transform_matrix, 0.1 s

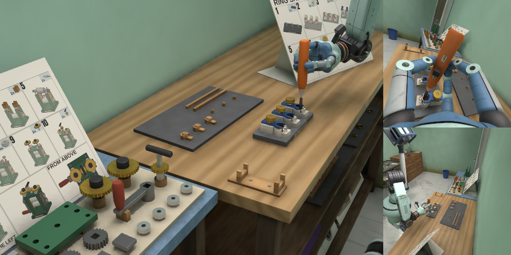R 376 -22 163, 34 94 3, 93 -33 -12, 12, tips 0 -30 146, 6 3 143, -3 4 144. Base. Camera -14 1125 584, 48 -75 -46, -85 -53 -2
matrix: 0.105 0.935 0.340 0.376 -0.065 -0.335 0.940 -0.022 0.992 -0.120 0.026 0.163; gripper: 0.012; thumb: 0.000 -0.030 0.146; index: 0.006 0.003 0.143; middle: -0.003 0.004 0.144
base: 0.000 0.000 0.000

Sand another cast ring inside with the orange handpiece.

matrix: 0.116 0.933 0.340 0.376 -0.060 -0.335 0.940 -0.022 0.991 -0.130 0.017 0.163; gripper: 0.026; thumb: 0.000 0.002 0.129; index: -0.025 -0.015 0.113; middle: 0.029 -0.016 0.110
